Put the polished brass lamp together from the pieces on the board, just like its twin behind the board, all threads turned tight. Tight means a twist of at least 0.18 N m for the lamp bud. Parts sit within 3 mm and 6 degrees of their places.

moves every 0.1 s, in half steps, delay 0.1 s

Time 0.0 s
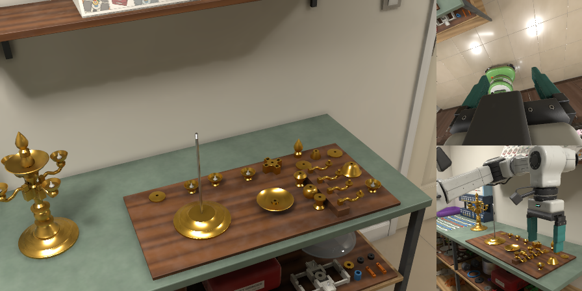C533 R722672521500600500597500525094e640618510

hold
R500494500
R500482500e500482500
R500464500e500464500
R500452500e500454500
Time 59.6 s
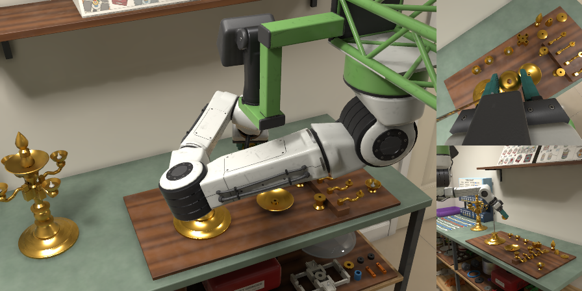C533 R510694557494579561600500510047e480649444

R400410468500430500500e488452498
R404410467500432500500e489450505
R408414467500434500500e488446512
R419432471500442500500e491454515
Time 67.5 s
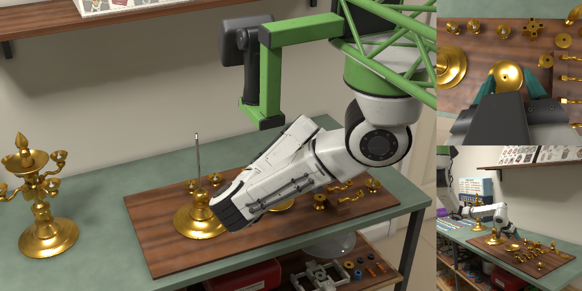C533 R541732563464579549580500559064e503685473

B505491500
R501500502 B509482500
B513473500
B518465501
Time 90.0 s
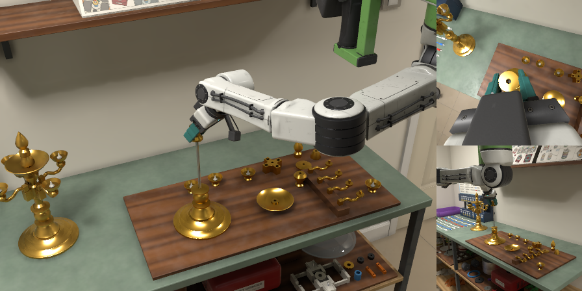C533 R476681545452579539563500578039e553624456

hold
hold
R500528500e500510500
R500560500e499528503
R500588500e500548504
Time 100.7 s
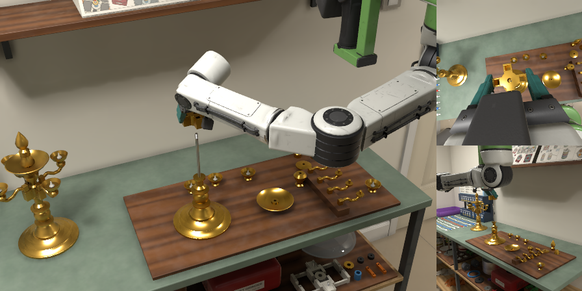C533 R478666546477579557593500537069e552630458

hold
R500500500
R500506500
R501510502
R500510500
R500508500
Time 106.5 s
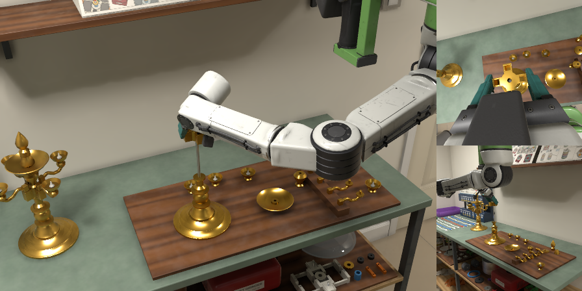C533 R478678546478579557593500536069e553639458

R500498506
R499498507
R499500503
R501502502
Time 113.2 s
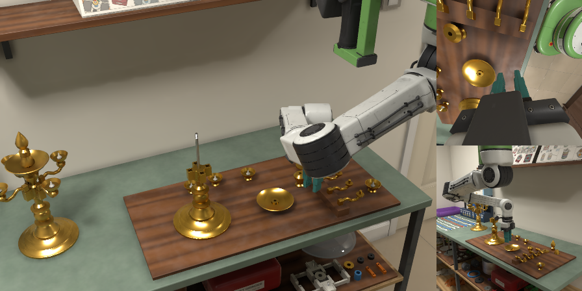C533 R566731547496600497563500422023e544647476

R583530522488540518500
R565524516491532515500
R541516509493520509500
R522508506498510505500
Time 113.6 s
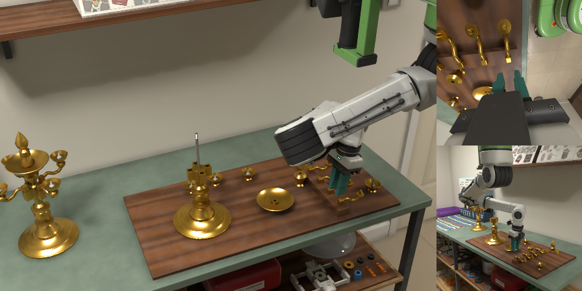C533 R582737551483598492540500408023e540656496

R508502503
R504500500
hold
hold
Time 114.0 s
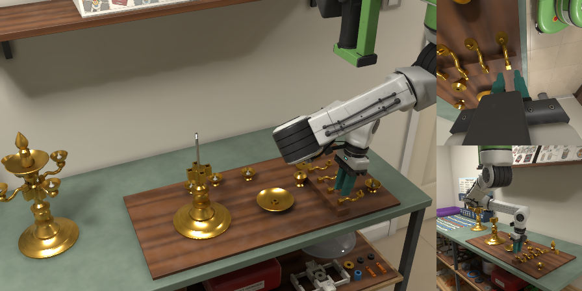C533 R584738551481598492538500407023e540657497

hold
R501528502498502501500
R503554501498504501500
R503556501500504500500
R500540500
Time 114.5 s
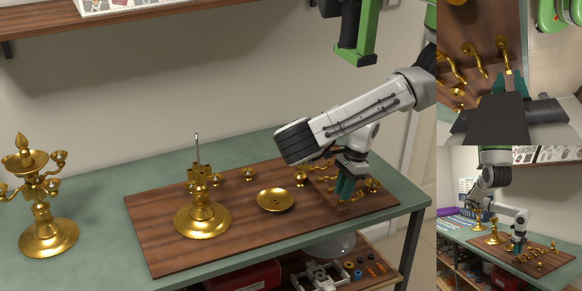C533 R584745551481598491536499407023e542661499

R500520500
hold
hold
R500500500500500500477
hold
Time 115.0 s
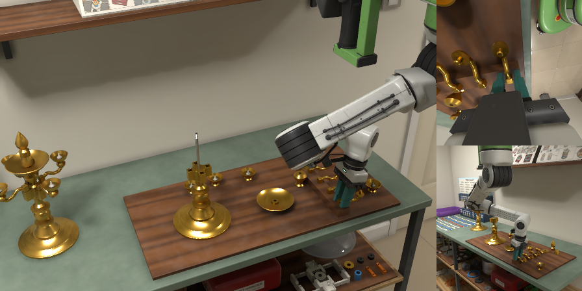C533 R584749551481598492535499406023e542662499

hold
hold
hold
R500498500
hold
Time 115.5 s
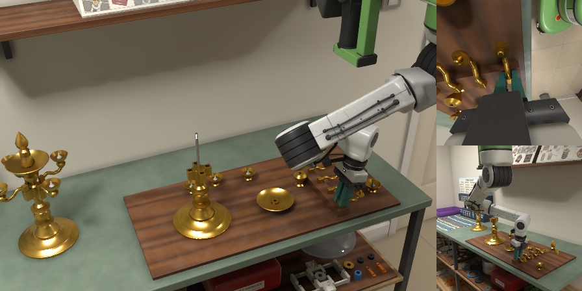C533 R584749551481598492535499406013e542662499

hold
R500494500
R500470500
R498444501
R478440505e486464488
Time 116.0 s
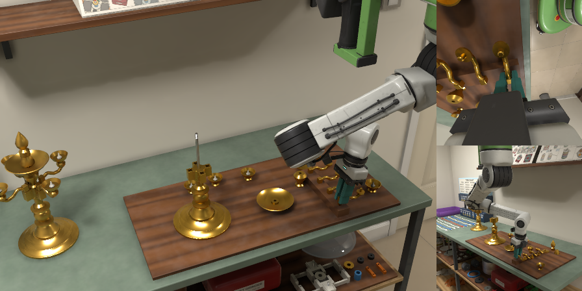C533 R584743551481598492535499406013e541659499

R455446512
R424452521
R401452527
R388454528502500499500
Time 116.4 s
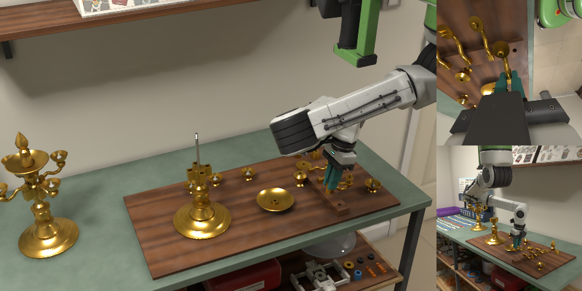C533 R569732555481598492535499406013e537647495

R386452524
R385452520
R385452516e500456474
R385450509502498499500e509486464
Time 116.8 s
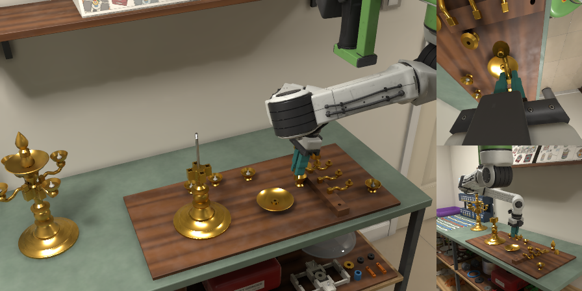C533 R545722560481598492535500406013e536634490

R385450505e508492473
R384452497
R385452490500500500500
R387452480
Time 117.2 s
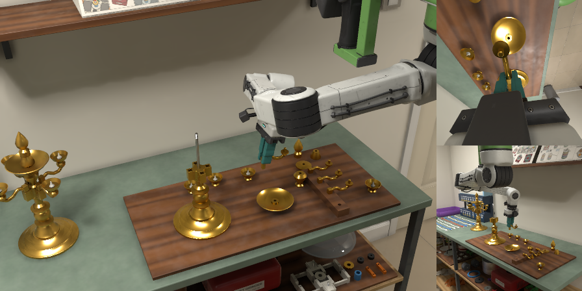C533 R520712560482598493536499407013e537630485

R389452473e505490485
R388454460e508500477
R396460453502500499500
R410466455
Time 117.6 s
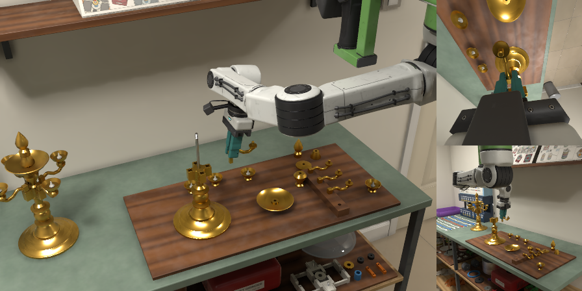C533 R497703552483598493536500407013e539629482

R428472463
R452484474
R475494487
R490500496
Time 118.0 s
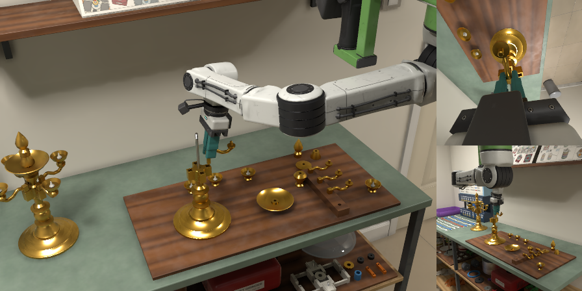C533 R485699546483598493536500407013e539628481

R497500499
hold
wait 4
R502500499
R503504501
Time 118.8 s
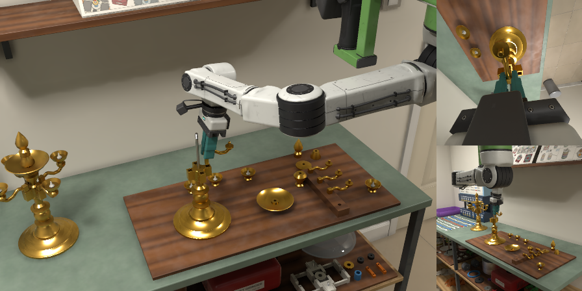C533 R485699546483598493536500407013e539628481

R501508502
R500510500
R500512500
R502512499
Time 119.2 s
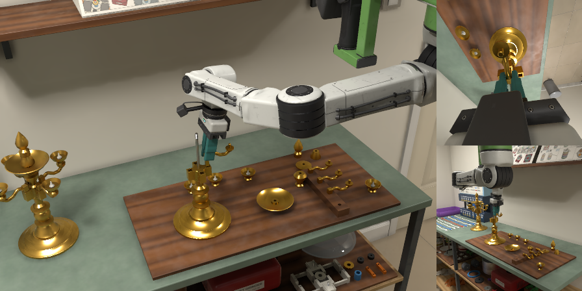C533 R485701546483598493536500407013e539630481

R500508500
hold
R500500500
hold
hold
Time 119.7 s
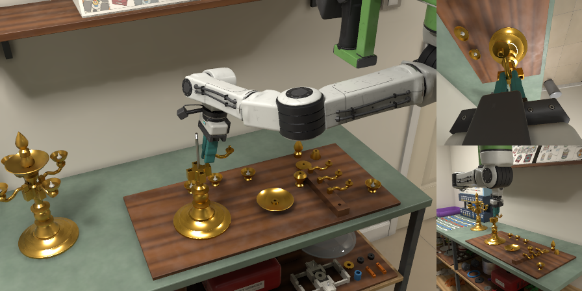C533 R485703546483598493536500407013e539630481

R500510500
R500520500
R500520500
R500512500e498498505
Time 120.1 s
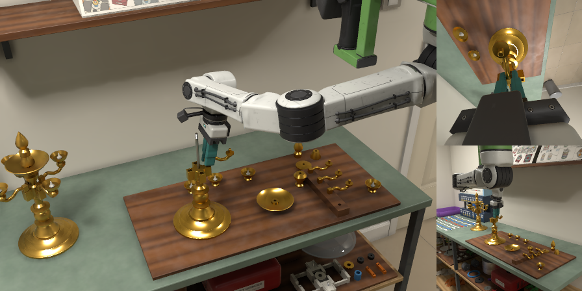C533 R485706546483598493536500407013e539632482

Re499496503
hold
hold
R502500499500498500510
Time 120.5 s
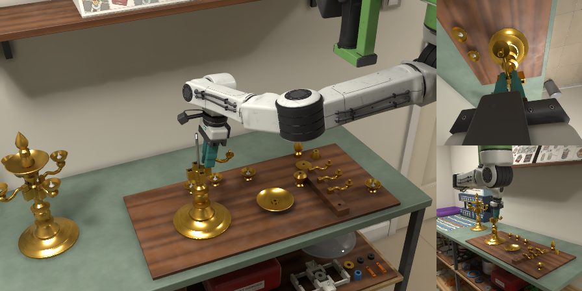C533 R485706546483598493536500407013e539632482

hold
hold
hold
R500500500
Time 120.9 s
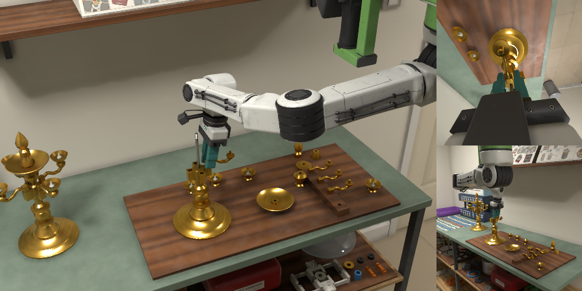C533 R485707546483598493537500407023e539632482

hold
R500494500
R500472500500502500500
R501446502
R508430508
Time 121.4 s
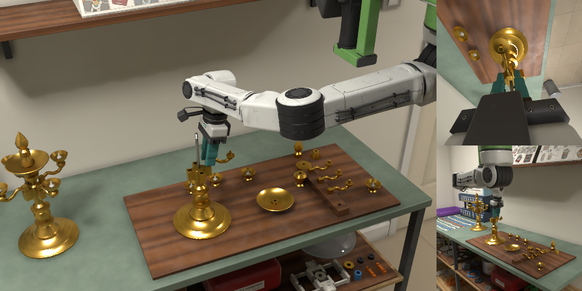C533 R485701546483598493536500407023e539629481

R519432520
R537460541e495496513
R556494561e492526527
R570522575e491538534
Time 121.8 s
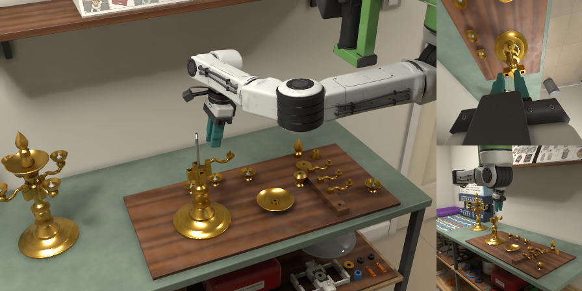C533 R493692554483598493536500407023e538628484

R580536577
R589548567498500501500
R596548553
R602554537
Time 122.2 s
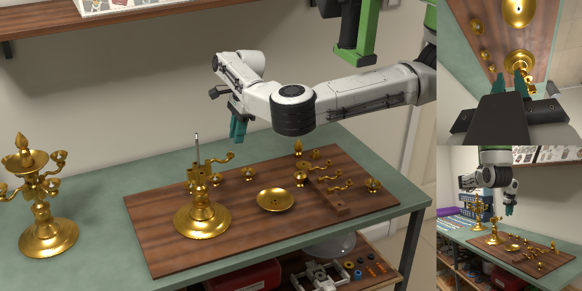C533 R511701568482598493536499407023e536635492

R603558524e503536516
R606560510e505536507
R606560499500498500500e508540508
R606560495
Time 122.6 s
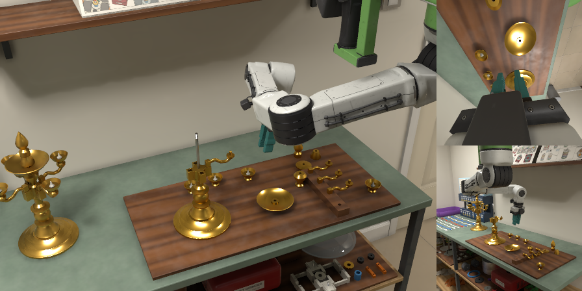C533 R533714571482598493537500407023e537644494

R607558492500500500500
R608556489
R608554487498500501500
R607554486
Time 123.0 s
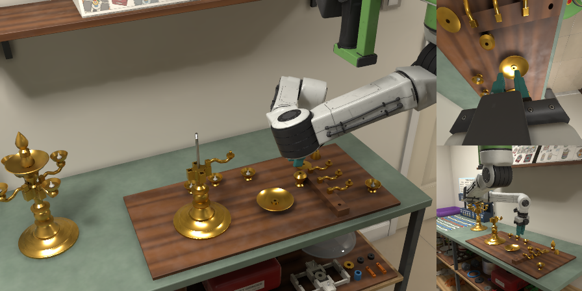C533 R556726569481598492537500407023e540654497

R605552482
R591542484500500500500
R570532486
R544522492
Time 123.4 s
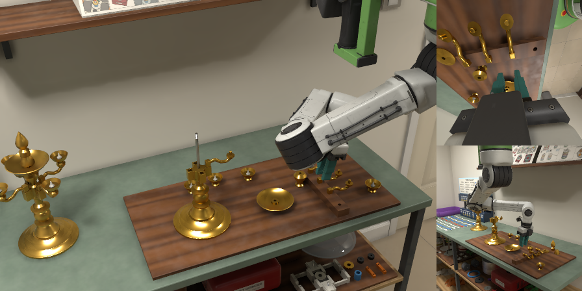C533 R575736566481598492537500407023e543664501

R524512496500500500500
R510504498
hold
hold
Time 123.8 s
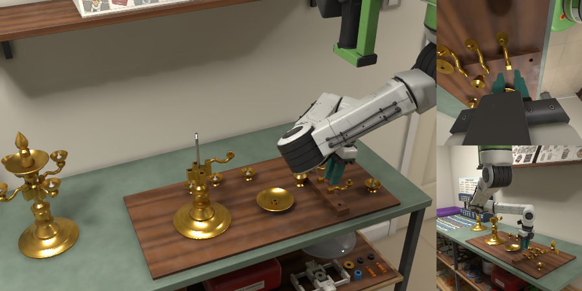C533 R578737565481598492537500407023e544666502

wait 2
R500528500500502500500
R500554500
R502556499500502500500
R500540500
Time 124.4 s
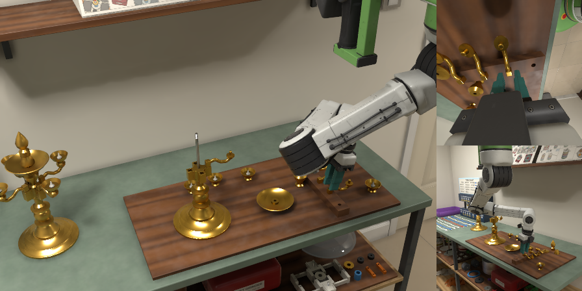C533 R578746565481598492536500407023e546669502

R502520499
hold
R500500500
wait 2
R500498500500500500477
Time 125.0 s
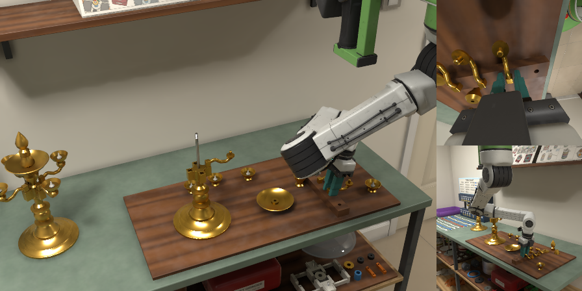C533 R578749565481598492536500407023e546670502

hold
hold
hold
hold
hold
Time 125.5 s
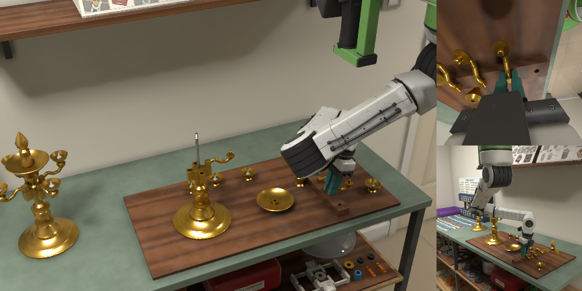C533 R578749565481598492536500407013e546670502

R502484499
R502456499
R490440502500496500500
R469446504500486500500
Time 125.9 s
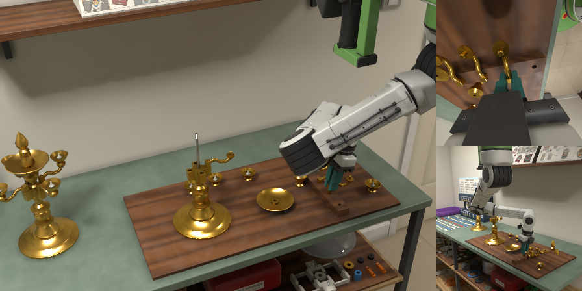C533 R578741565481598492537500407013e544667502

R441454510500472500500
R416456516500460500500
R397456517500452500500
R390456518500448500500
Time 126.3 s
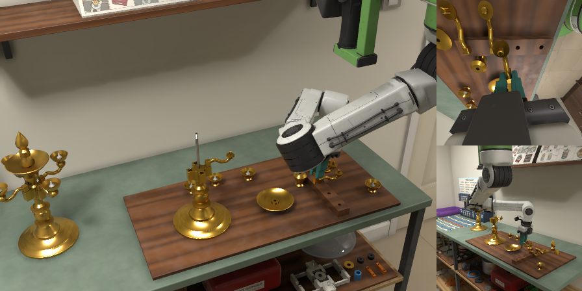C533 R561732568484598487560500420013e543662499

R390458516502446499500
R391458513502446499500
R390456511502446499500
R391454509501446502500
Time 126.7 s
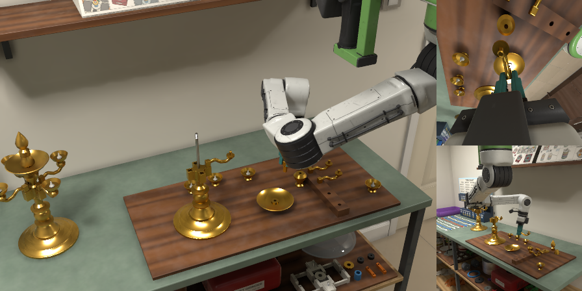C533 R538723571491598483587499450013e541659499

R389454505501446502500
R392454500501448502500
R392456491501450502500
R393456482501452502500
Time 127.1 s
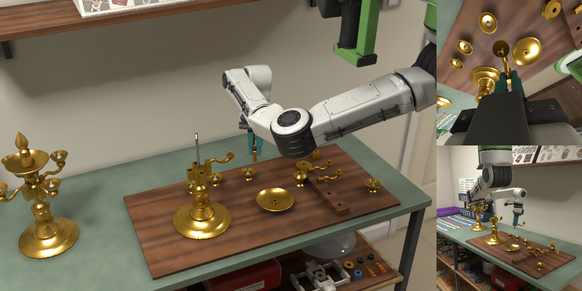C533 R514713571498598481599499487013e538654503

R395456468501454502500
R399458456501458502500e489462500
R402460443501464502500e488456496
R406462435501468502500
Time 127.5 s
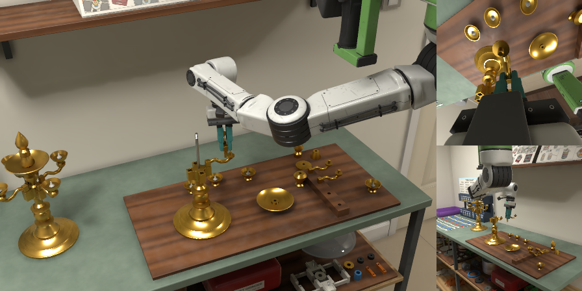C533 R493704563504598482598499518013e536646504

R417468437501472502500
R432474446501478502500
R451482462500486500500
R471492477500492500500
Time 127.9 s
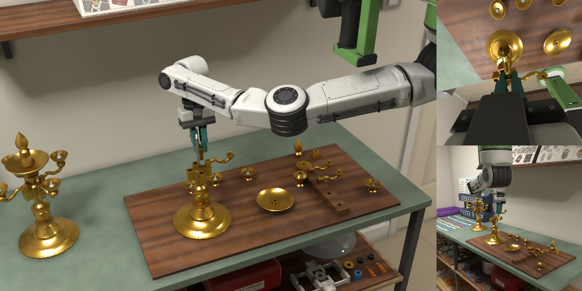C533 R478699551507598483594499534013e534640505

R487500490
R497500497499498503500
hold
R502498499500500500500
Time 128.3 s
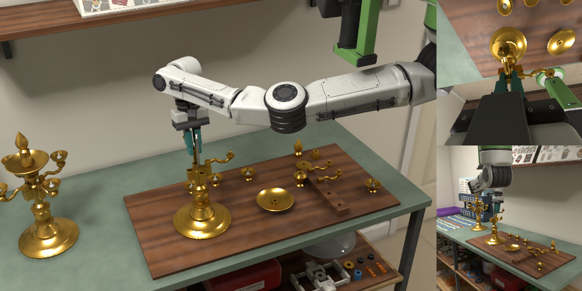C533 R476699550506598483593500536013e534640505

hold
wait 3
R500502500
R501506502
R501510502
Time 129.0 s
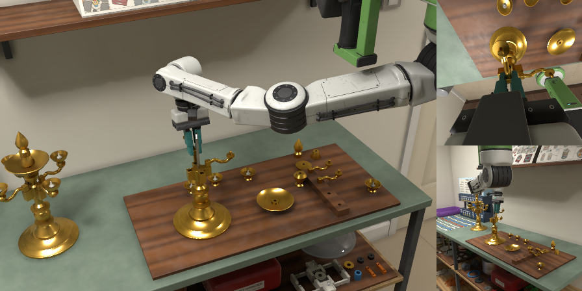C533 R476699550507598483593500536013e534640506

R500510500
R500510500
R502510499
R502508499
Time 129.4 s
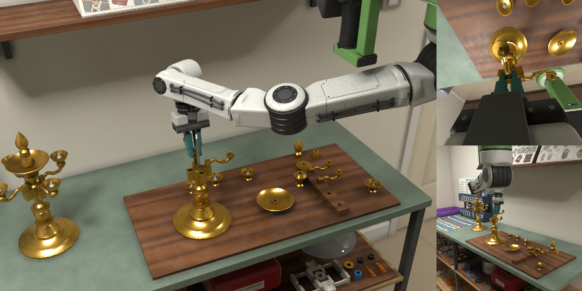C533 R476702550507598483593500536013e535642506

hold
hold
hold
R500510500
R500520500
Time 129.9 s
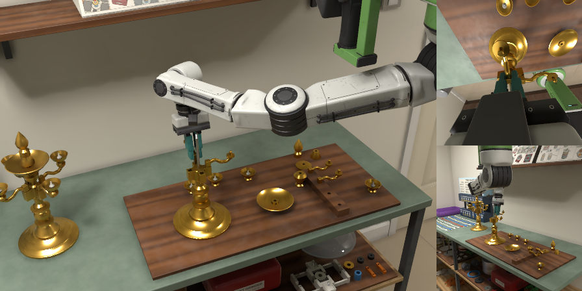C533 R476703550507598483593500536013e535642506

R500520500
R500512500
R500506500
hold
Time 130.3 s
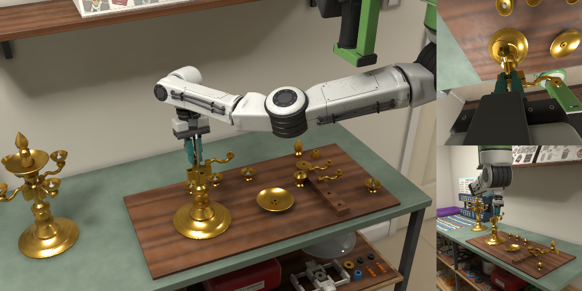C533 R476706550507598483593500536013e535644507

hold
R502502499500500500510
hold
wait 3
R500498500
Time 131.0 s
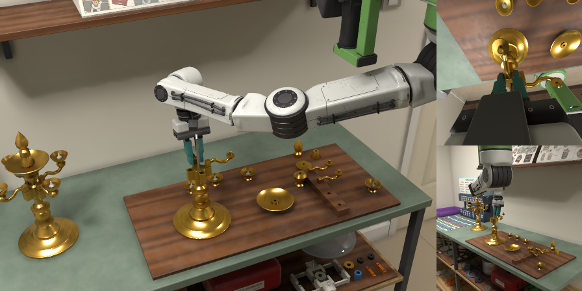C533 R476707550507598483593500536023e535644507

R500482500
R500456500
R508450508500504500500
R523468519500510500500e498486490
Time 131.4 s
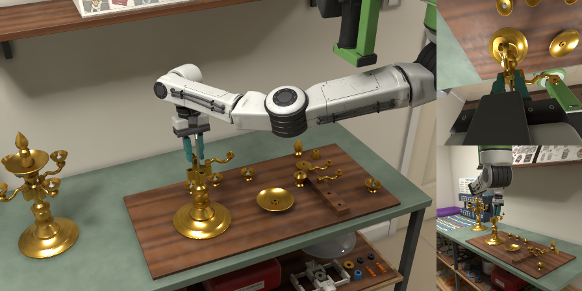C533 R476701550507598483593500536023e535641506

R546498537500520500500e502504488
R570522553500532500500e505522491
R587538563499542498500
R595544562499548498500
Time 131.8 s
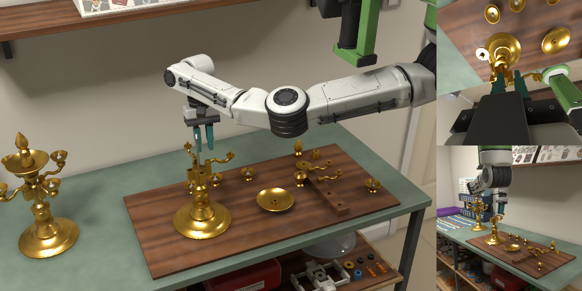C533 R488702559503598482598500518023e536645504

R603546554499556498500
R608546546500564500500e511532489
R612548535498570501500e510526487
R615548526497576499500e511524485
